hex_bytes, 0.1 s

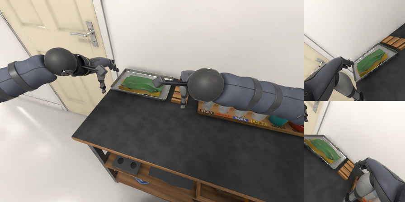R 118 346 380, 3 97 26, 12 -26 96, 96, tips 15 -12 123, 21 105 125, 4 106 126, -12 107 122, -28 104 102. L -177 346 464, 8 96 25, -32 26 -91, 96, tips 15 12 123, 21 -105 125, 3 -107 125, -13 -107 121, -28 -103 103. Base. Head 7 46. Camera 521, 0 72 70, 100 0 0

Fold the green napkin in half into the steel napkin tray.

79E7987BE7FB8067F200080080080080080080080080080080080080080080080082085D7BF7F77FE7E5000800800800800800800800800800800800800800800800800800800800800
